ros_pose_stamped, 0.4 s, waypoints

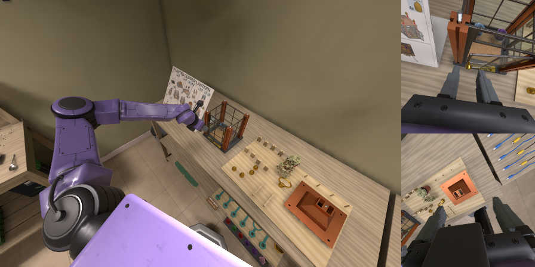R 462 -479 400, 0 0 -100, -71 -71 0, 94. L 579 244 146, 53 -21 -82, -35 -94 1, 34. Base. Head 26 50. Camera 119 34 694, 58 28 -77, 44 -90 0
right_pose: {position: {x: 0.4618, y: -0.4795, z: 0.4004}, orientation: {x: 0.924, y: -0.383, z: 0.002, w: 0.001}}
right_gripper: {position: 0.0940}
left_pose: {position: {x: 0.5791, y: 0.2436, z: 0.1458}, orientation: {x: 0.939, y: -0.167, z: 0.295, w: 0.057}}
left_gripper: {position: 0.0338}
base: {forward: 0.0000, left: 0.0000, turn_left: 0.000}
head: {pan: 0.455, tilt: 0.873}

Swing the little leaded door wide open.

right_pose: {position: {x: 0.4619, y: -0.4795, z: 0.4004}, orientation: {x: 0.924, y: -0.383, z: 0.002, w: 0.001}}
left_pose: {position: {x: 0.5917, y: 0.2370, z: 0.1149}, orientation: {x: 0.945, y: -0.124, z: 0.302, w: 0.035}}
left_gripper: {position: 0.0298}
